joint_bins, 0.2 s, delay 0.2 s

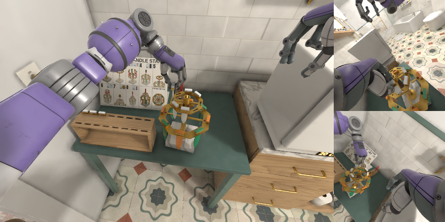R joints 89 53 -35 115 73 -103 34, 459 -221 1243, 0 0 -100, 97 25 0, 41, tips 15 19 124, 23 75 125, 7 75 126, -10 40 66. L joints 91 14 -50 45 92 -90 -71, 587 56 1070, 2 -5 -100, 11 99 -5, 7, tips 15 -36 124, 24 -59 125, 6 -57 125, -10 -43 56. Torso joints 503. Base. Camera 123 12 1399, 70 10 -71, 14 -99 0

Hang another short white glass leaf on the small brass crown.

128 128 128 128 128 128 128 109 128 128 128 128 128 128 128 128 128 128 128 128 122 127 128 124 126 132 122 0 128 128 128 128 128 128 128 128 128 128 128 128 128 128 128 128
